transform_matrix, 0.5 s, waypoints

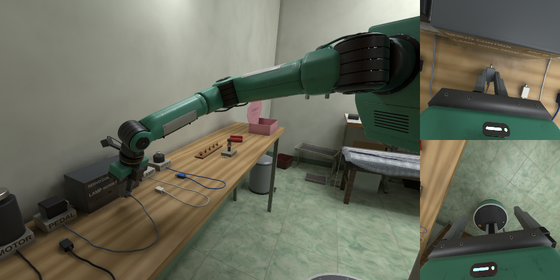R 572 -91 1108, 0 0 -100, 0 -100 0, 110. L 305 828 855, 23 25 -94, 73 -68 0, 19. Base. Camera -331 712 1216, 92 -24 -30, -25 -97 0
right matrix: 1.000 -0.001 -0.003 0.572 -0.001 -1.000 -0.001 -0.091 -0.003 0.001 -1.000 1.108; gripper: 0.110
left matrix: 0.641 0.732 0.231 0.305 0.687 -0.681 0.253 0.828 0.343 -0.003 -0.939 0.855; gripper: 0.019
base: 0.000 0.000 0.000

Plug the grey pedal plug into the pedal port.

right matrix: 1.000 -0.001 -0.002 0.572 -0.001 -1.000 -0.002 -0.091 -0.002 0.002 -1.000 1.108
left matrix: 0.645 0.728 0.233 0.339 0.684 -0.686 0.249 0.815 0.341 -0.001 -0.940 0.851; gripper: 0.000
